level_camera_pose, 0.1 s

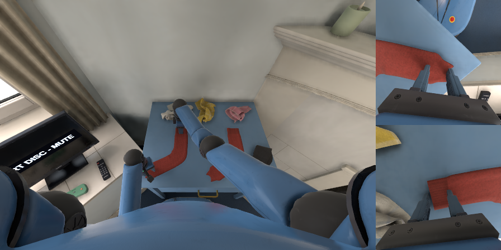R -45 786 492, 0 100 -5, 0 -5 -100, 42. L -218 787 215, 5 100 2, -87 5 -48, 42. Base. Head 0 56. Camera 979, 0 83 56, 100 0 0
R489696373500600495500495400042 L446697304505600502413505452042 B500500500 E500500

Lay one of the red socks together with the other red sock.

R489697373
